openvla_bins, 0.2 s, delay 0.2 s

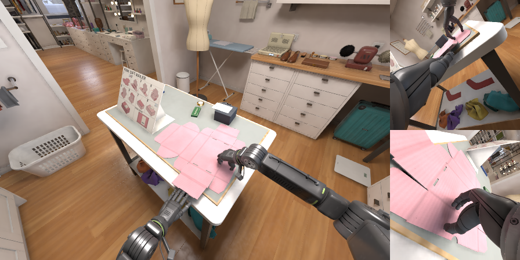R 147 167 671, 11 63 77, -74 -46 49, 43, tips 13 12 104, 20 67 105, 5 68 105, -8 34 56, -18 33 50. L -64 329 564, 15 51 84, -44 80 -41, 25, tips 46 -87 62, 22 -121 81, 4 -129 86, -15 -122 82, -33 -102 73. Base. Head 0 43. Camera 1402, 0 -74 -68

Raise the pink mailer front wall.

131 117 117 129 126 131 139 128 128 128 128 128 128 128 128 128 128 128 128 128 128 128 128 128 128 128 128 128 79 128 128 128 128 128 128 128 128 128 128 128 128 128 128 128 128 128 128 128 128
